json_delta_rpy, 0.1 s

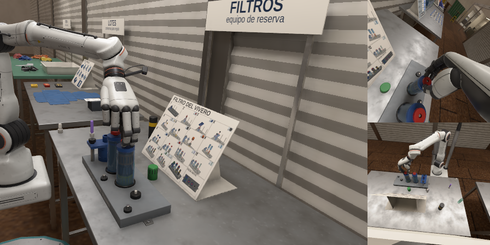R 382 -384 189, 0 1 -100, -12 -99 -1, 24, tips 21 49 176, 34 94 177, 9 93 177, -14 58 83, -30 58 75. Base. Camera 83 -1154 507, 53 79 -29, 84 -53 9

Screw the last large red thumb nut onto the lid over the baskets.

{"arm": {"rotation": {"roll": 0.0, "pitch": 0.0, "yaw": -4.0}, "grip": 0.07, "ring": {"ring_x": -1.0, "ring_y": 0.3, "ring_z": -1.0}, "little": {"little_x": -0.5, "little_y": 0.5, "little_z": -1.6}}}
